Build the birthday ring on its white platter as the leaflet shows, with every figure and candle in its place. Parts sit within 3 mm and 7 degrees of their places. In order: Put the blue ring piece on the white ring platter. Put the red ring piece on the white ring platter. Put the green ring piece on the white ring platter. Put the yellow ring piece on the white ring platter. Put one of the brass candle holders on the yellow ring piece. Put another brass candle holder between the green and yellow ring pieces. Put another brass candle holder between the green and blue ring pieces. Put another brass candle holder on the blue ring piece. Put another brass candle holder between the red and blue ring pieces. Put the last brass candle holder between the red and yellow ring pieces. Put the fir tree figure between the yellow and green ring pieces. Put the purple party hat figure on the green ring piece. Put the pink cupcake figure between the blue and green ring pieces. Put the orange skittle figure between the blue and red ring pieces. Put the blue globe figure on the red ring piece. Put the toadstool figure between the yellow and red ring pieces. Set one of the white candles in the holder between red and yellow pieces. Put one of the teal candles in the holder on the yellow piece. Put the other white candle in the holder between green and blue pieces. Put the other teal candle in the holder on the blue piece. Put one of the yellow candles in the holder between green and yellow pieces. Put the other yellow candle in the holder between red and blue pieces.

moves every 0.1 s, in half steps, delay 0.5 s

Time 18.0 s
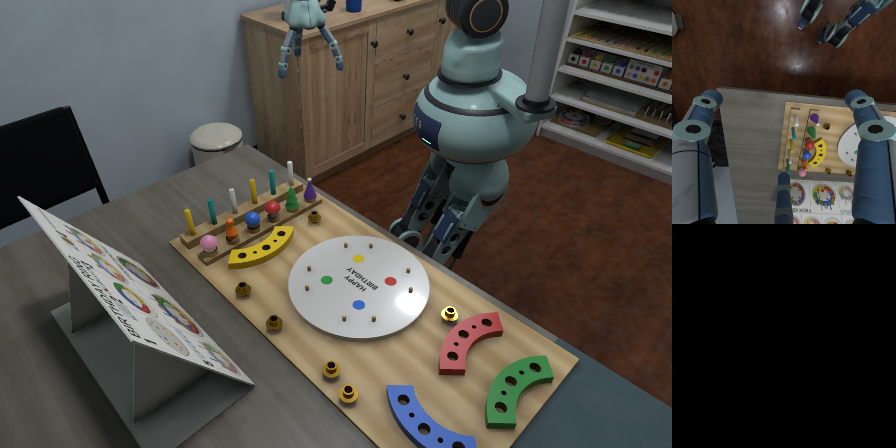C540 R484611537500600500533500405142t500418647i571541647m429541647e553497549

hold
B501502502
B504506508
B508512517
B512518525
B516524532
B519528538
B521531543
B522534546
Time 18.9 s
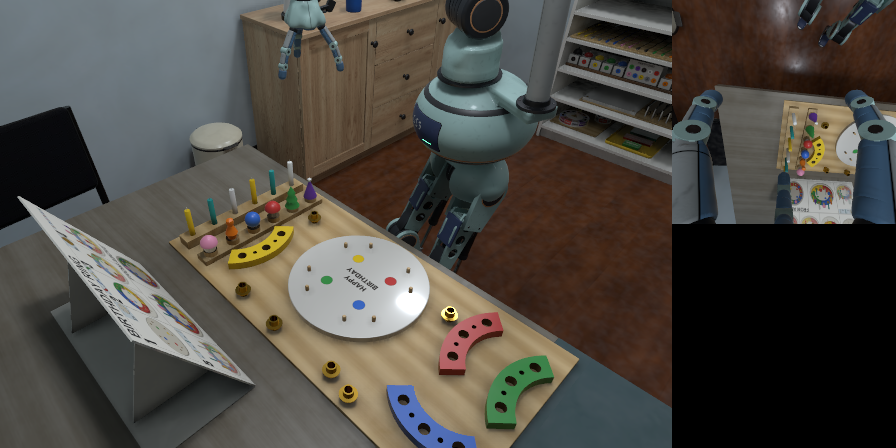C540 R484611532500600500535500406142t500418647i571541647m429541647e553497545

B523536549
B523537550
B522535548
B522533545
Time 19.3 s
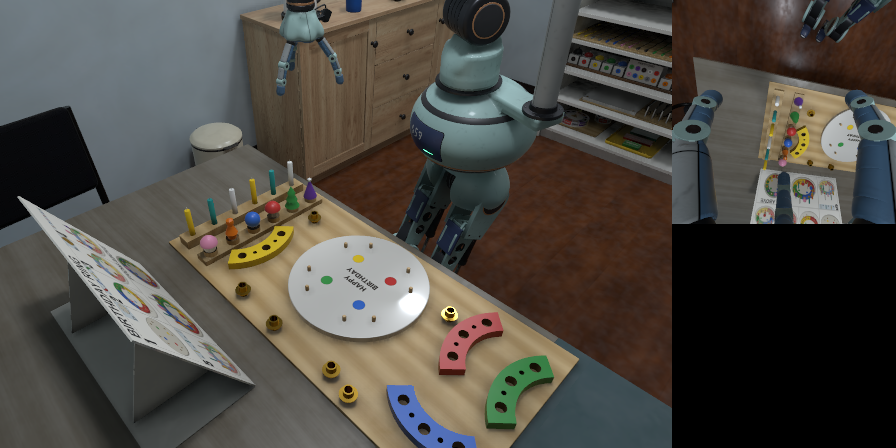C540 R483611507500600500545500411142t500418647i571541647m429541647e551497528

B520531542
B517527537
B515522531
B512517524
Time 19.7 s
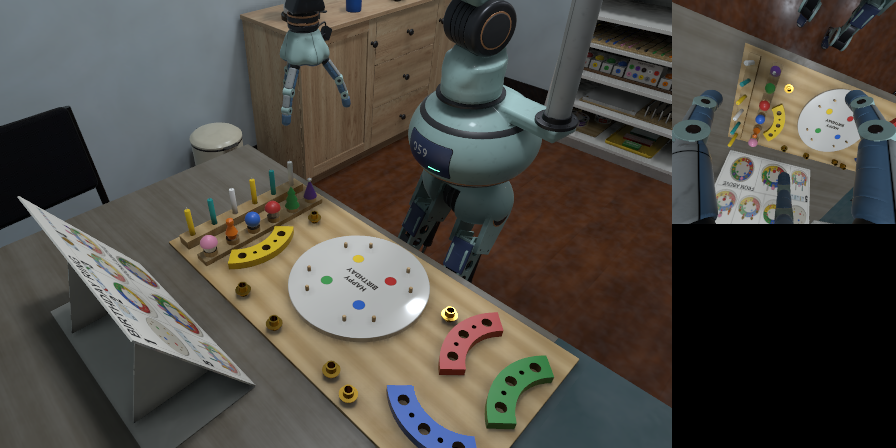C540 R488611473500600500558500419142t500418647i571541647m429541647e551497505

B508512516
B504506508
hold
hold
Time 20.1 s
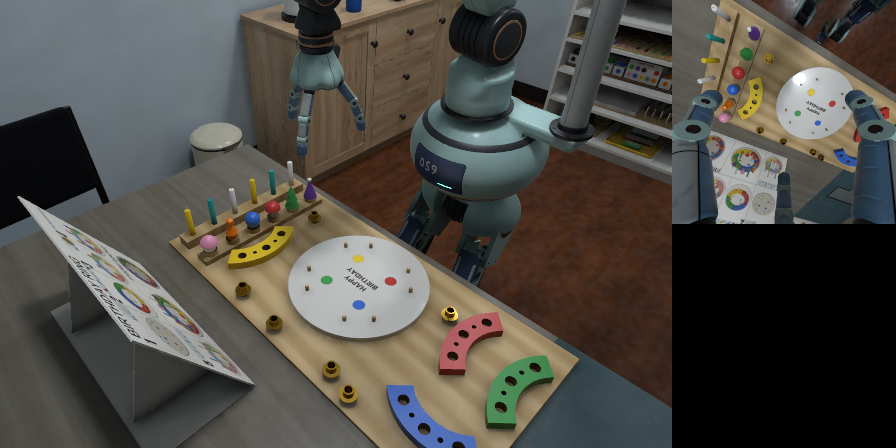C540 R494611451500600501566500425142t500418647i571541647m429541647e553497491

hold
hold
hold
hold
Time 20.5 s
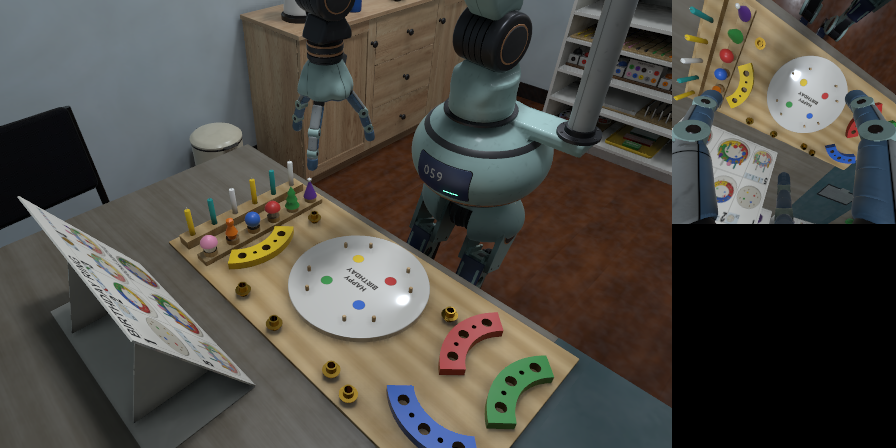C540 R497611442500600500569500428142t500418647i571541647m429541647e555497483

hold
R504494489500506500500t500508500i493496500m507496500
R509490472500512500500t500512500i490494500m510494500
R520502447500522500500t500511500i490495500m510495500
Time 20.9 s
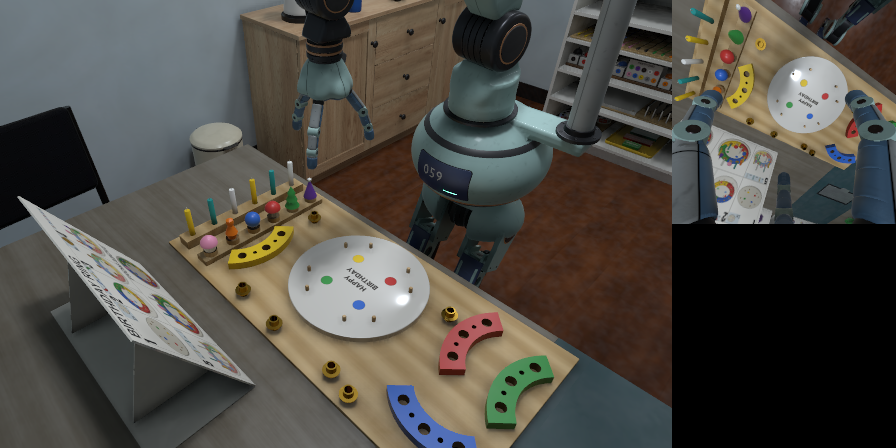C540 R497611443500600500569500428142t500418647i571541647m429541647e555497483

R527522425500532500500t500508499i491495499m509495499
R533542406500542500500t500506500i491495500m509495500
R535556394498548499500t500505500i491494500m509494500
R537564390498548499500t500506500i490494500m510494500
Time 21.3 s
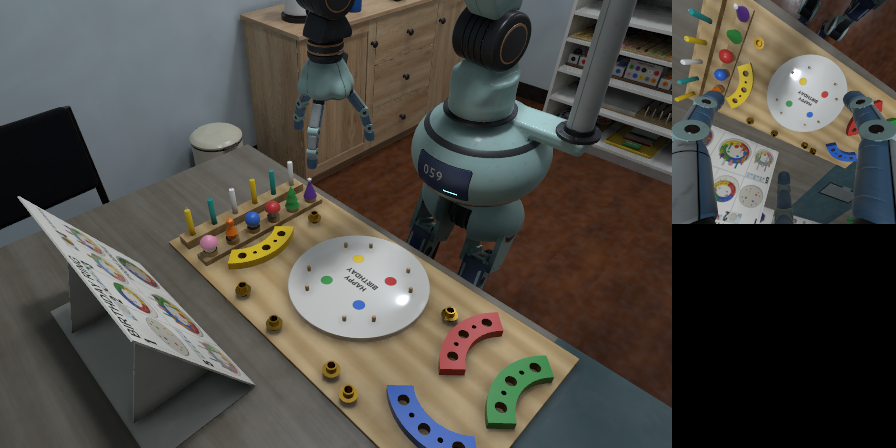C540 R498610441500600500567500426138t500423647i567538647m433538647e555497483

R539570389498548499500t500507500i490494500m510494500
R538572391498548499500t500508500i490495500m510494500
R538574392498548499500t500508500i490494500m510494500
R537576394497546501500t500508500i491495500m509495500
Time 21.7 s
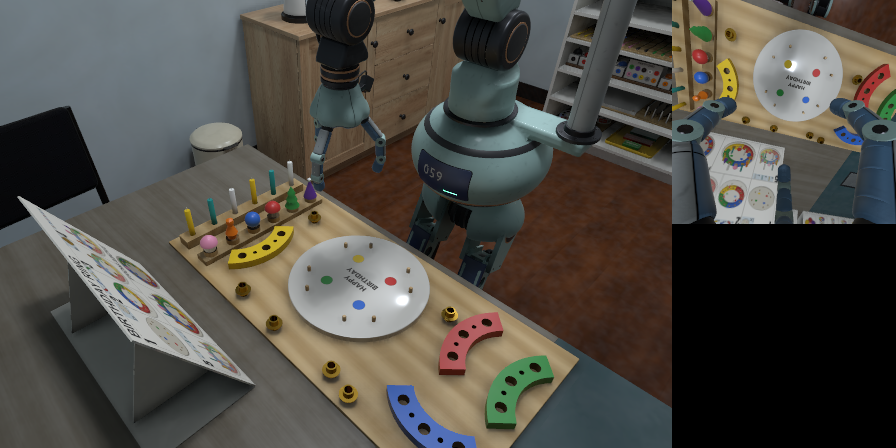C540 R504616424500600501545501411112t500434647i555532647m445532647e553500475

R538578392497548501500t500508500i496497500m504498500
R537574394497546501500t500509500i496498500m504498500
R537576394496546499500t500507500i499500500m501500500
R535576394496546499500t500502500i493496499m507496499
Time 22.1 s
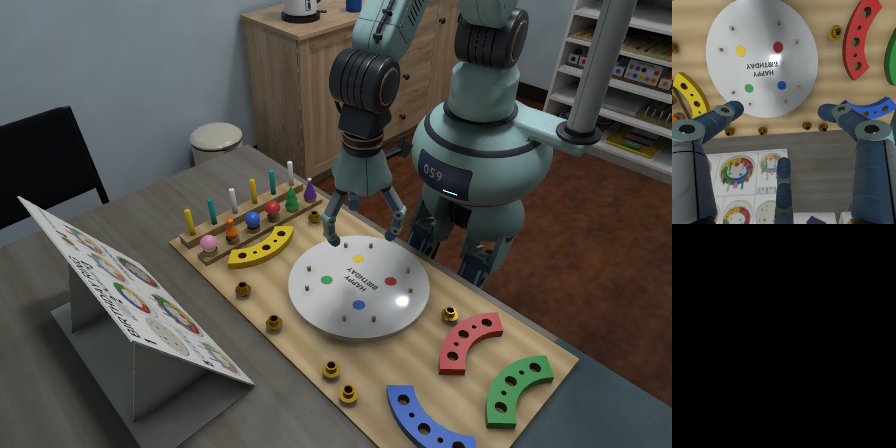C540 R513633397500600501506501400086t500444647i542524647m458524647e548513452

R536578392497548501500t500504500i499499500m501499500
R538578392497548501500i496498499m504498499
R537574396497546501500t500508499i494496499m506496499
R530566411497538501500t500503500i502501500m498501500
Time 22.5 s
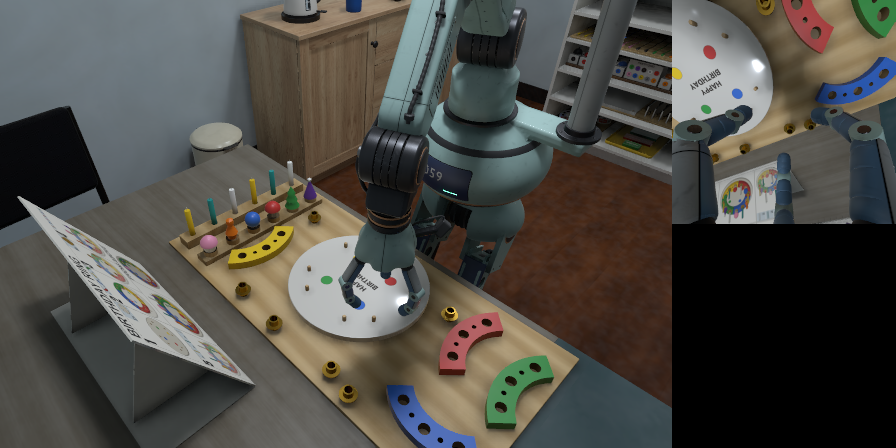C540 R522650374500600501471501404071t500454647i536521647m464521647e548531434

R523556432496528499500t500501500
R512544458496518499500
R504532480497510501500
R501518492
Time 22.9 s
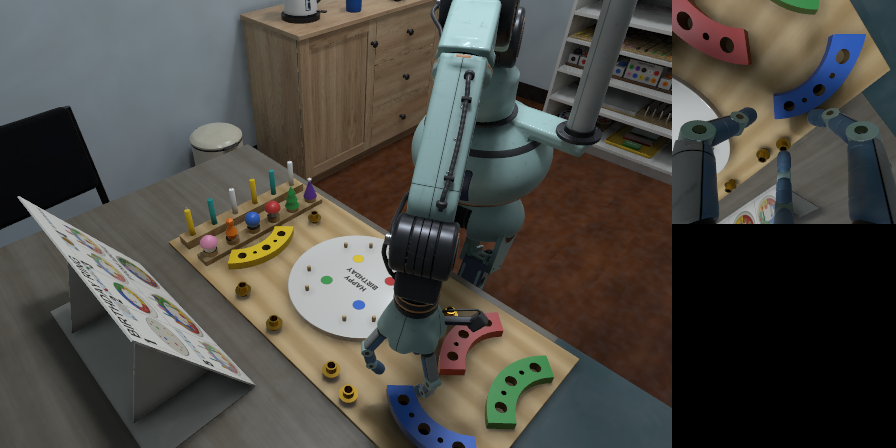C540 R530666351500600501439501421061t500459647i532518646m468518646e552555419

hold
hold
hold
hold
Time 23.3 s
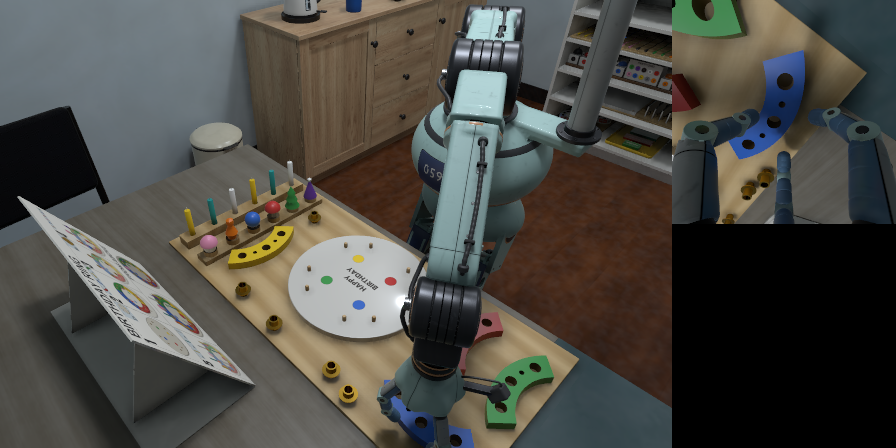C540 R534676341500600501427501431064t500460647i535520646m465520646e554572414

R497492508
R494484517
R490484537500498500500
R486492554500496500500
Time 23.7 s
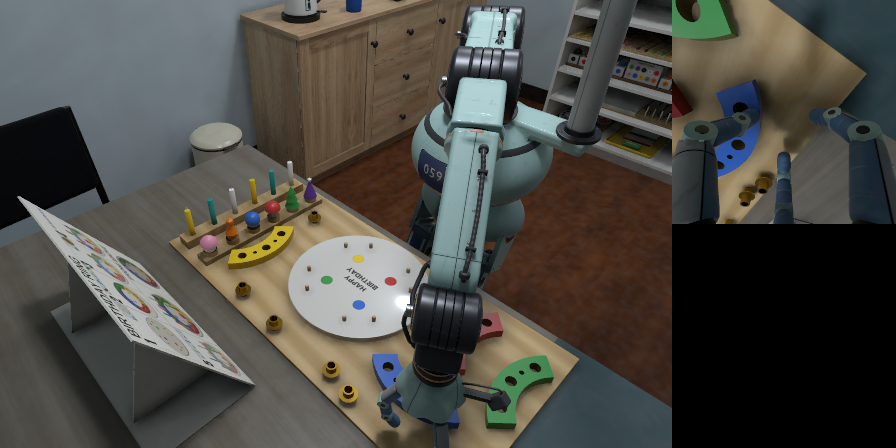C540 R534677340500600500427500431065t500460647i535520646m465520646e554573414

R486500561
R486506554501498498500
R490512537
R496514518
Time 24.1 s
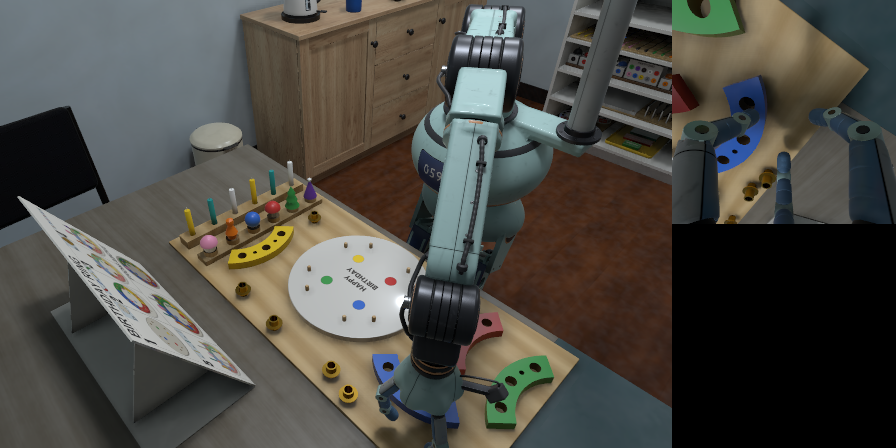C540 R533675345500600500428500431065t500460647i535520646m465520646e553566416

R498510506
R499504502
hold
hold
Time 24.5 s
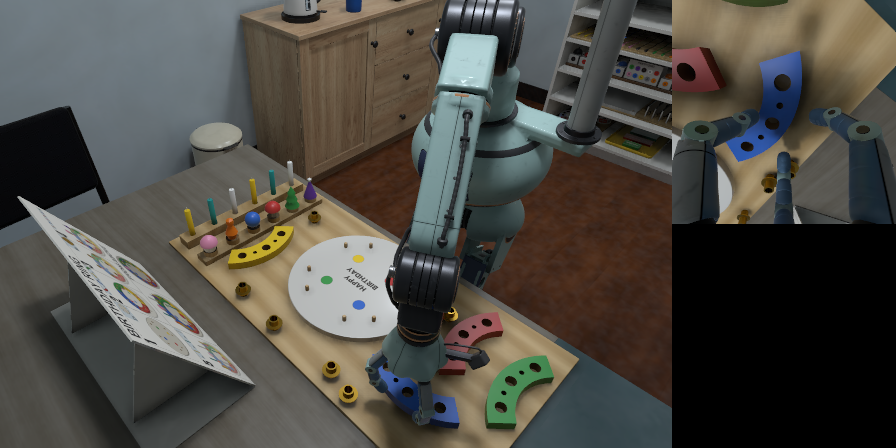C540 R530676356500600500429500430065t500460647i535520646m465520646e550557419

R500510500500498500500
R500522500t500501500i499500500m501500500
R499524502t500504499i495497499m505497499
R499520502t500505500i496498500m504498500
R500510500t500508500i493496500m507496500
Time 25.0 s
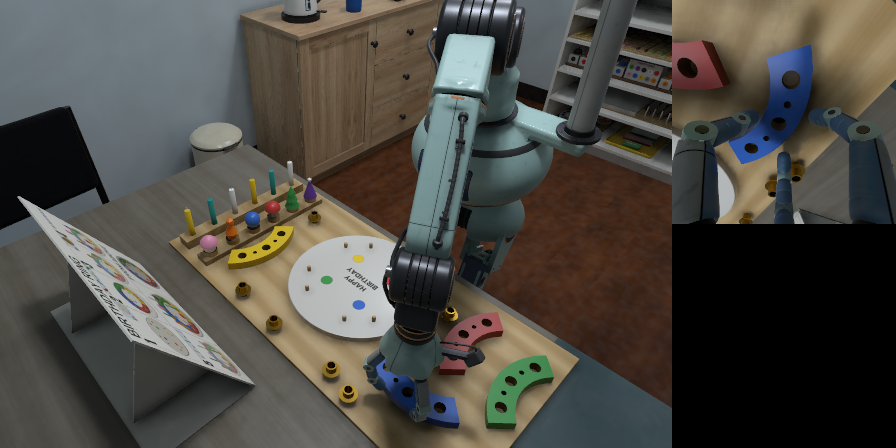C540 R530677357500600500429500430065t500460647i535520646m465520646e550557419

Rt500503500i496498500m504498500
Rt500505498i493495498m507496498
R500498500t500508497i491494497m508494497
R499486502i492494497
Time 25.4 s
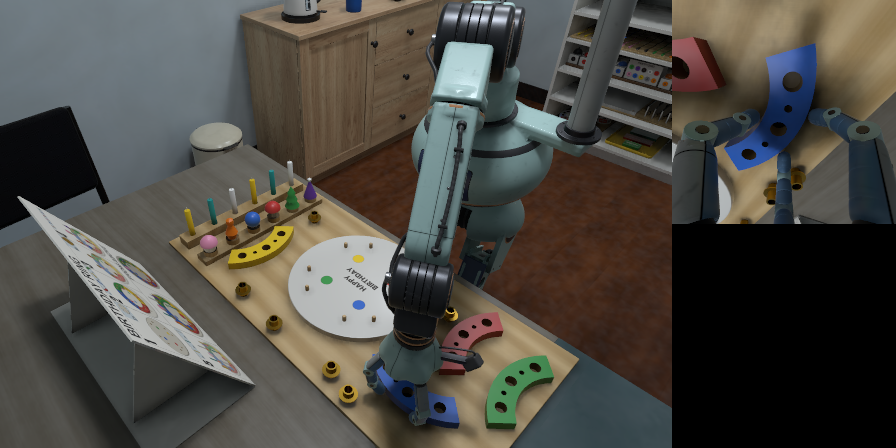C540 R530681357500600500430500429060t500462646i533519646m467519646e550560418

R498472506500496500500t500511498i493493498m507493498
R487460525500484500500i496493499m505493499
R477454549500472500500m504493499
R465460575500458500500t500510497i497492498
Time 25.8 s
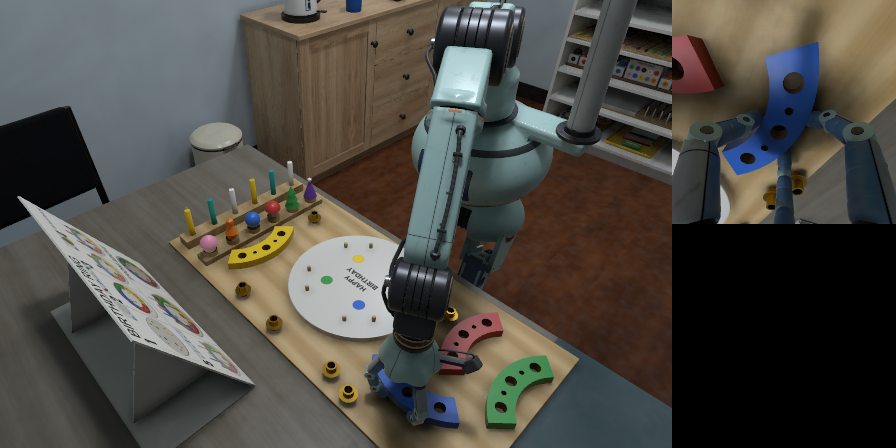C540 R530682357500600500430500429052t500465646i529517646m472517646e550561418

R456472593502446501500
R451482602502440501500m503492498
R454490601502442501500
R461500586502450501500
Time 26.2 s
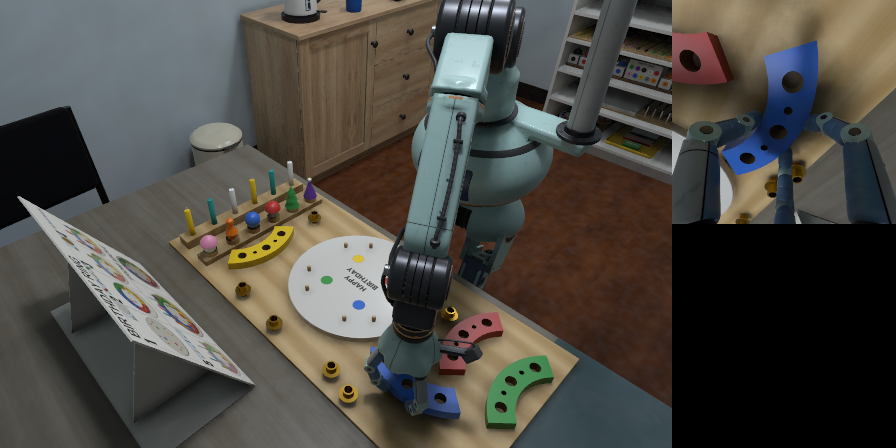C540 R528675361500600500436500423048t500465647i525517646m475517646e548551422

R469508568502460501500i498493498m502492498
R482516542502476501500
R491520520502488501500
R496514505i499492499m502493498
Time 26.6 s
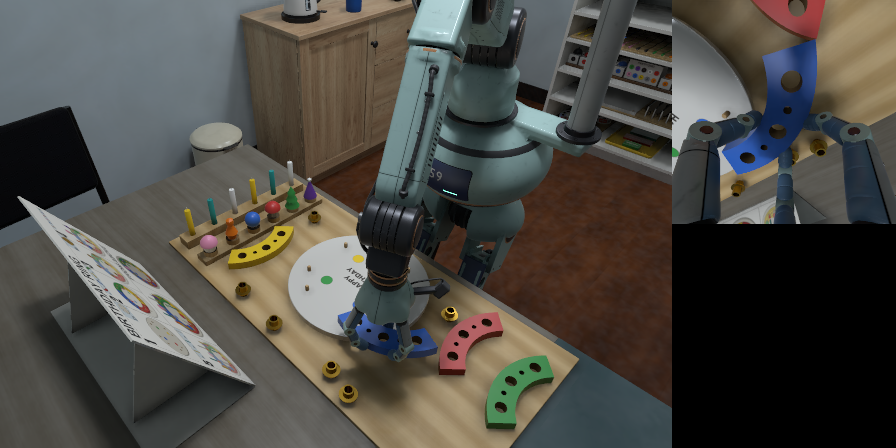C540 R518670381500600499471499404048t500464647i525516645m475516646e542538432

hold
hold
Ri499493499m501492499
hold
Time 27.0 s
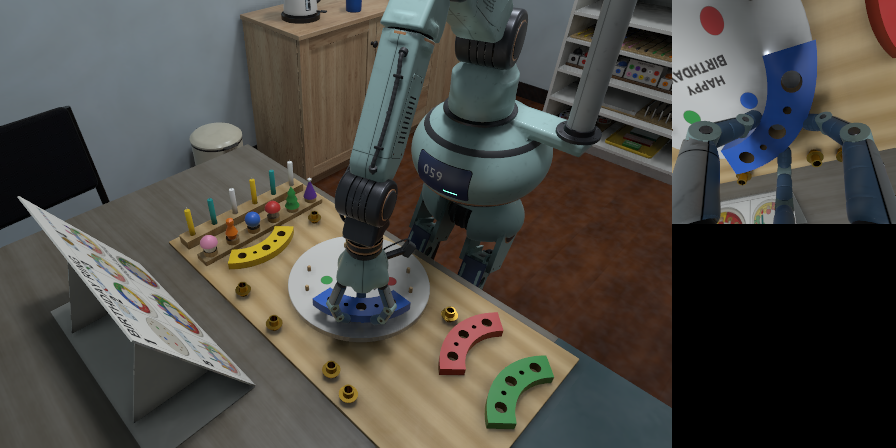C540 R512672394500600500496500400048t500464647i525516645m474515646e537537435

R501504498503500499500
R499508497503502497500
R499508497503502499500
R499508497
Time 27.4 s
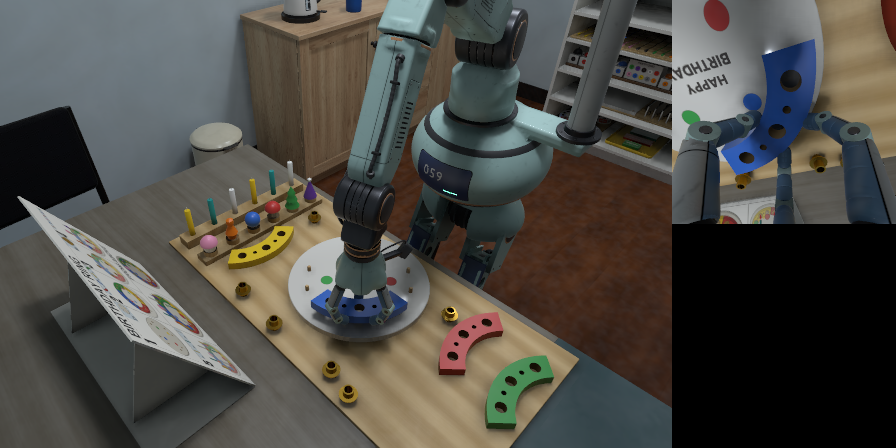C540 R512673394500600500497500400049t500463647i526515646m474515645e537538435

R500508500
R502510501
R500510500
R500510500
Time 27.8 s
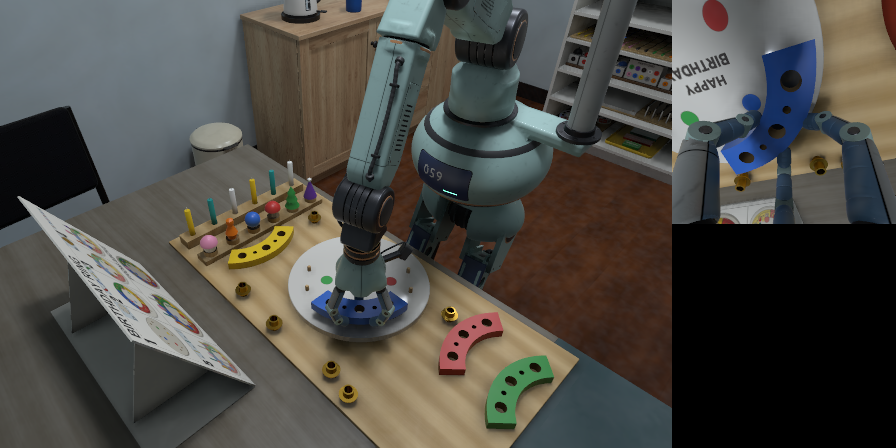C540 R512674393501600502496502400049t500463647i526515646m474515646e537540434

R500508500
R500508500
hold
hold
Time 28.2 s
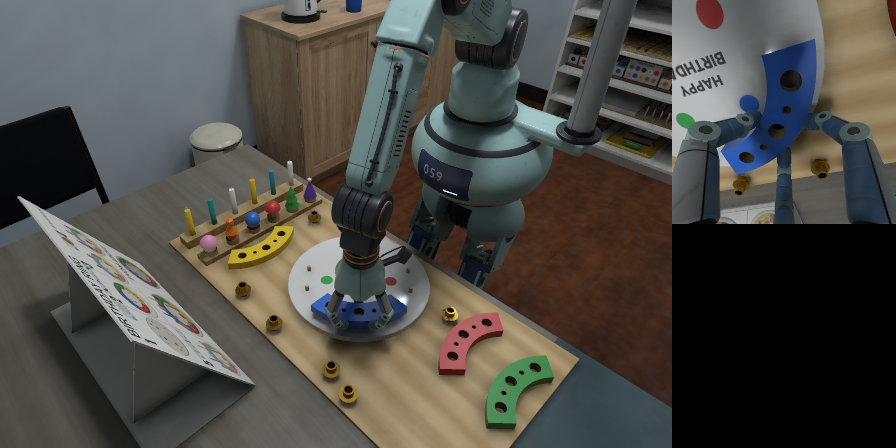C540 R512677393500600502496502400049t500463647i526515646m474515646e536541434

hold
Rt500506498i500496499m500496499
Rt500499500i500499500m501500500
Rt500498500i502501500m498501500
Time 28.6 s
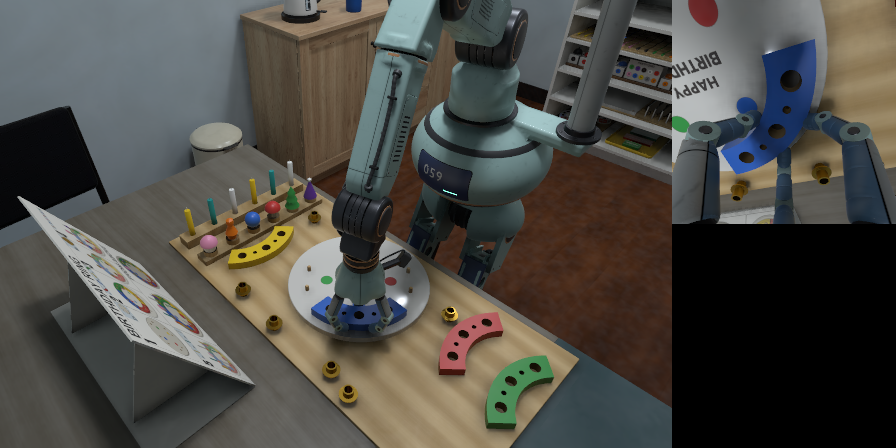C540 R512678393500600502496502400049t500463647i526515646m474515646e536542433

Rt500496500i504502500m496502500
Rt500496500i508504500m491504500
Rt500496500i508504501m492504501
Rt500501500
hold
R502492501
R504478501
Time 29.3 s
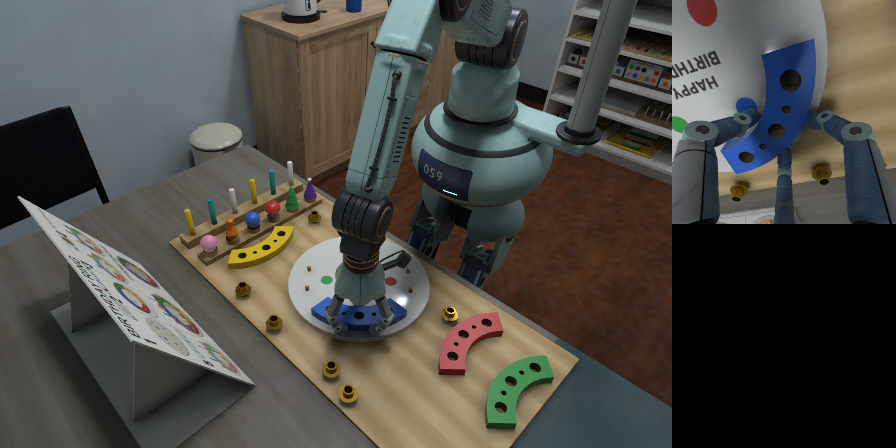C540 R512678393500600502496502400057t500459647i530517646m471517646e536542433

R522466499500504500500
R552462496500510500500
R587472493500516500500
R616486492500524500500
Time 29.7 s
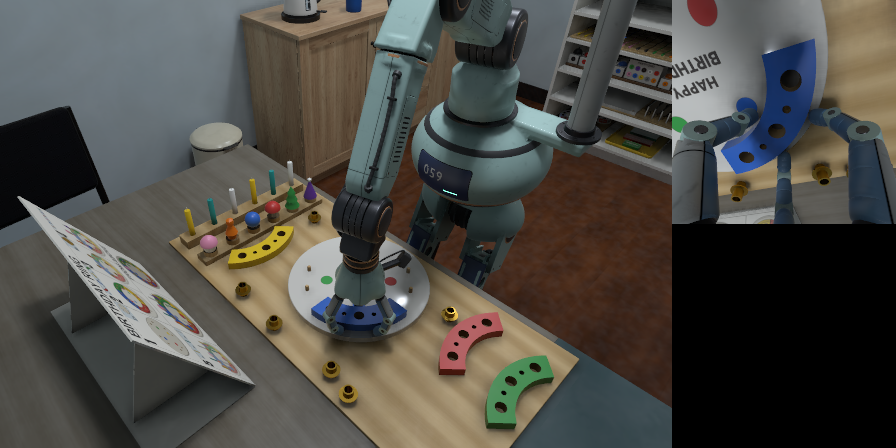C540 R512678393500600502496502400065t500459647i535520647m465520647e536542433

R629500492498526499500
R632510491498526499500
R621516492498524499500
R599520495498520499500
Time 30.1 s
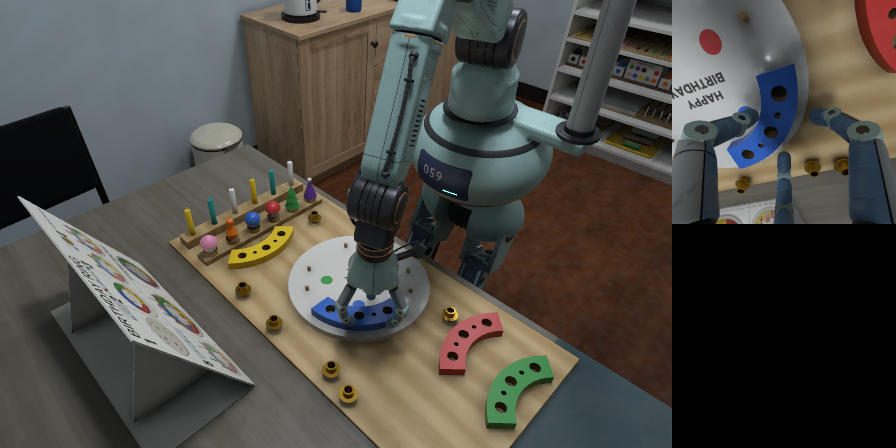C540 R523671393500600502489502401065t500459647i535520647m465520647e543534434

R569522495501514498500
R539526498501506498500
R517520499
R506510500498502499500
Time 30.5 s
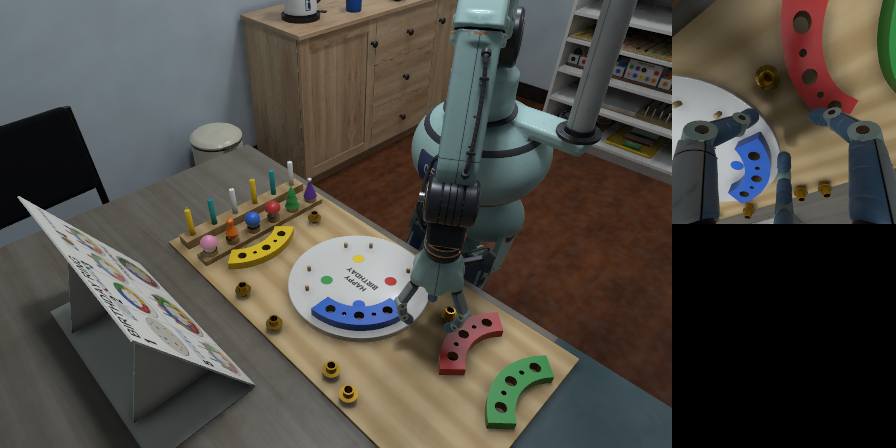C540 R551672391500600500470500405065t500459647i535520647m465520647e558531429

hold
hold
hold
R497510501
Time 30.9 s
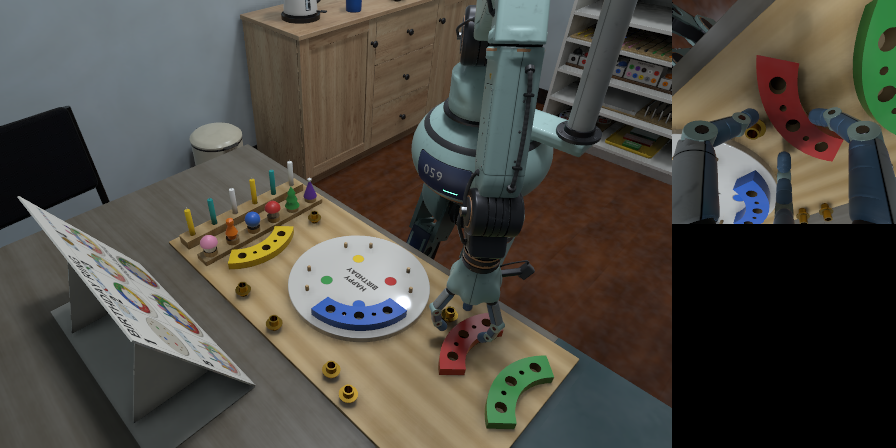C540 R561677390500600501464501407065t500459647i535520647m465520647e564534426

R497522501t500501500i499500500m501499500
R500524500t500505499i495497499m505497499
R500518500t500505500i496498500m504497500
R500510500t500506500i496497500m504498500
Rt500503499i496498499m504498499
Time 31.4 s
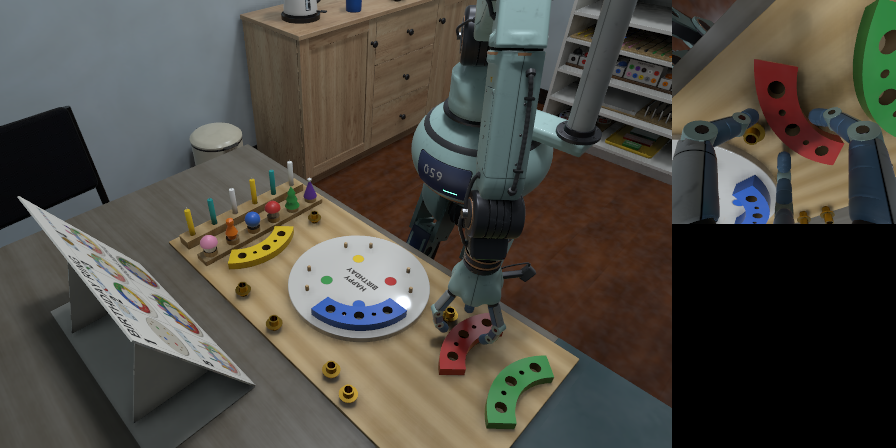C540 R561677390500600500463500407065t500459647i535520647m465520647e564535425

R500500500t500505499i492495498m508496498
R500496500t500506498i489494497m510495497
R499484502500502500500t500506498m508496497
R497468503500508500500t500508498i488493497m509496498
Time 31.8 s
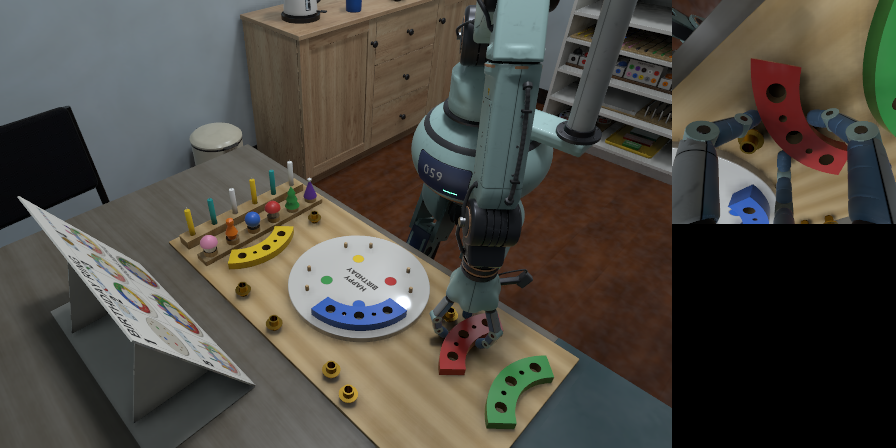C540 R561682390500600500463500407057t500464646i532519646m469518646e563538424

R492456512500530500500i488492496m508497498
R486452523500554500500m508498498
R479462531500574500500m508499498
R475474538503588499500
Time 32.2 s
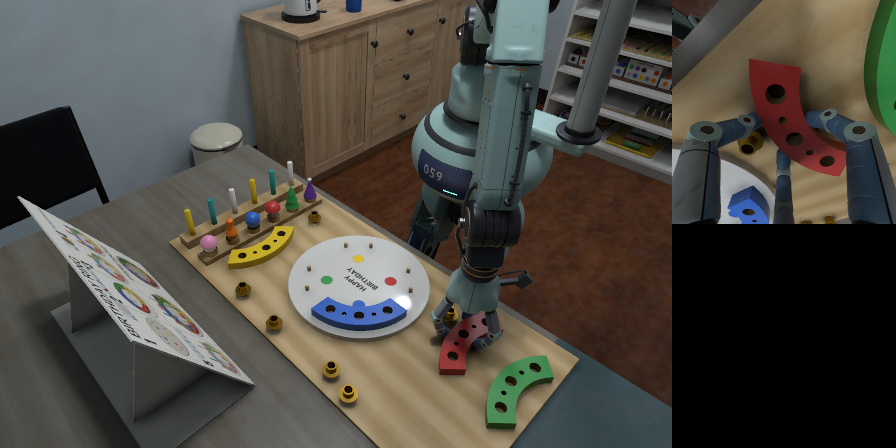C540 R561681391500600500463500407052t500466646i531518646m472515645e564537424

R474484540503592499500
R474490540500594500500
R474494540500594500500i489491496m508500498
R474494540502596501500
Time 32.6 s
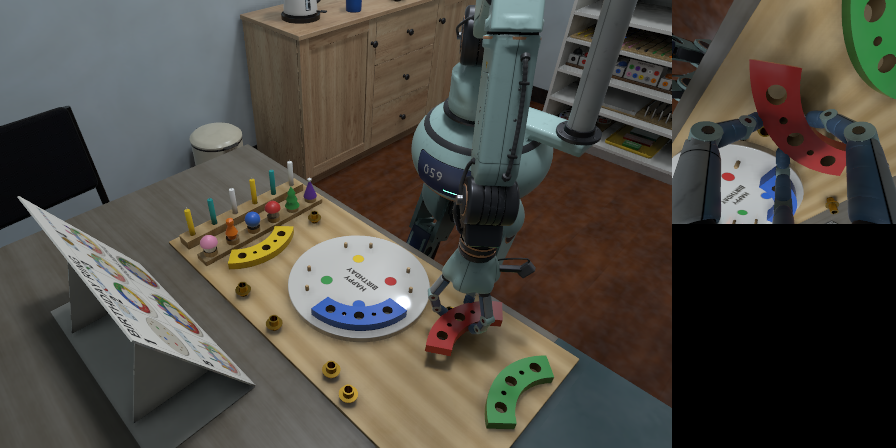C540 R558671395500600499431500427050t500468646i531518646m473514645e562529430

R474498540502594501500
R474500540499596502500
R473502542499596502500
R474506540500594500500
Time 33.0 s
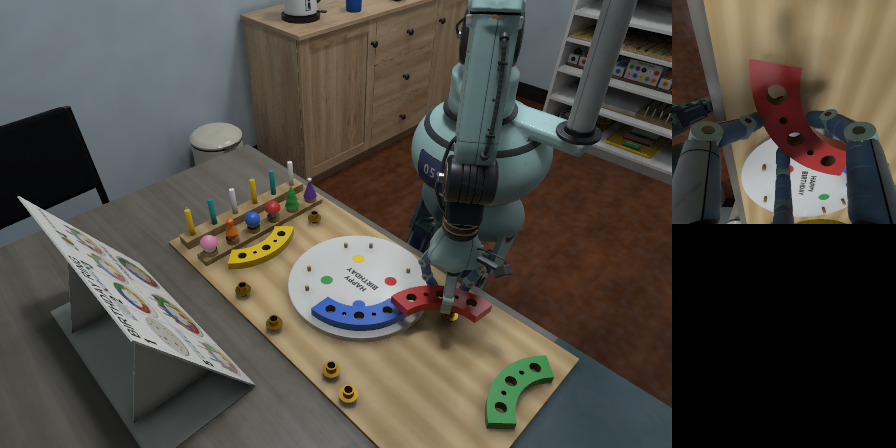C540 R552669404501600500400501490050t500468646i531518646m473514645e558525435

R477510532502580501500
R482514528502564501500m507500499
R488516517500542500500
R493518508500522500500
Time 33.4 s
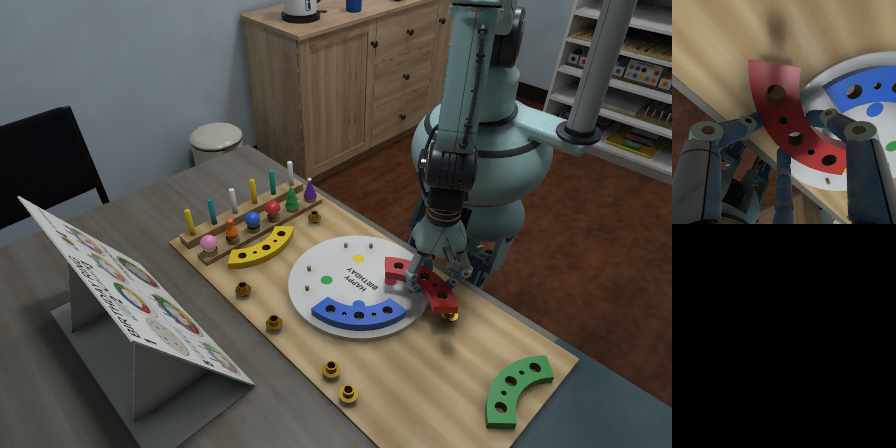C540 R546669413500600500419500559050t500468646i532518646m474515645e553523439

R497512503500510500500
hold
hold
hold
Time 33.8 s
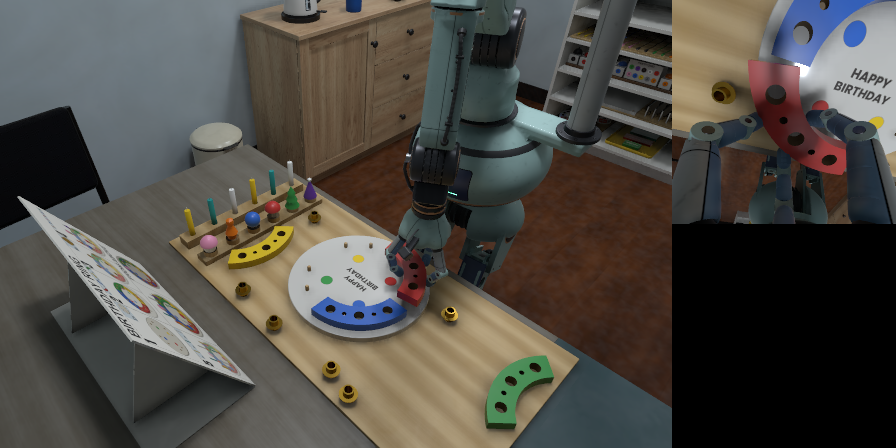C540 R542672419501600500456500590050t500468646i532518646m474515646e549524439

R503500499501502503500i488491496m507501498
R503500497503506503500
R501502496503506503500
R501504498
R500508500502502501500
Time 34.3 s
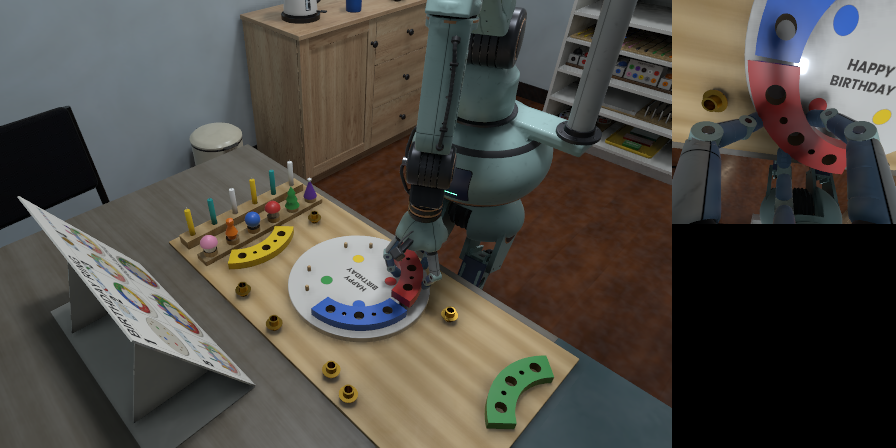C540 R542673419501600500461500592050t500468646i532518646m474515646e548526438

R500508500
R500510500
R500510500
R500508500
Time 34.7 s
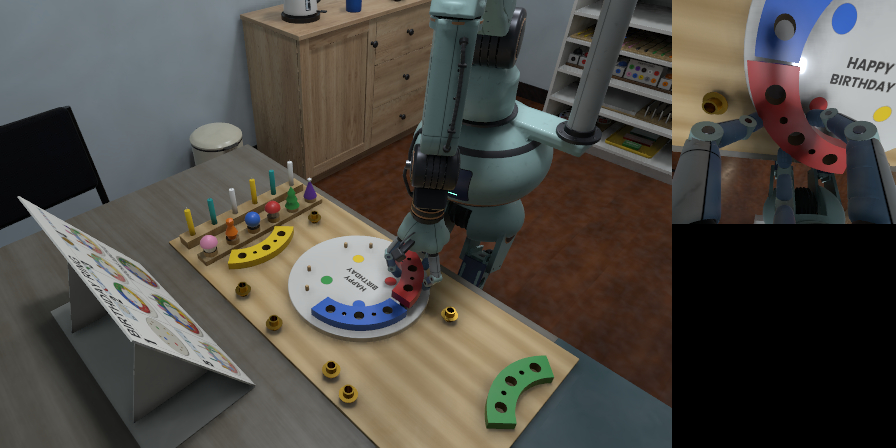C540 R542674419499600502464498593050t500468646i532518646m474516646e549526437

R500508500
R500510500
R500510500t501505499m506501499
R500506500
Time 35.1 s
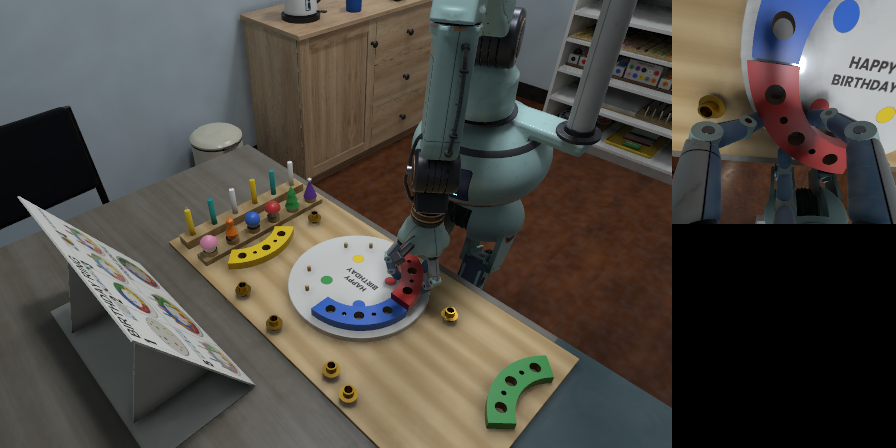C540 R542676419499600503464497593050t500468646i532518646m474516646e549528436

hold
hold
Rt500504499i490493497m505501499
Rt500501500i497498500m502500500
